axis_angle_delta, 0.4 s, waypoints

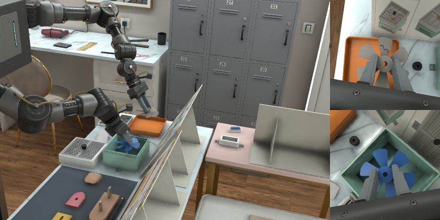R 591 104 98, 31 43 -85, 82 -57 0, 27. L 591 373 121, 52 -7 -85, -13 -99 0, 29. Camera 1084 -1203 917, -22 87 -44, 96 27 5

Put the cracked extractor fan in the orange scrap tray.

right position: 0.0 -0.1 -0.4; rotation: 0.90 -0.36 -0.26 0.1; gripper: 0.0
left position: 0.0 1.8 -4.7; rotation: 0.21 0.04 0.98 1.6; gripper: 0.0
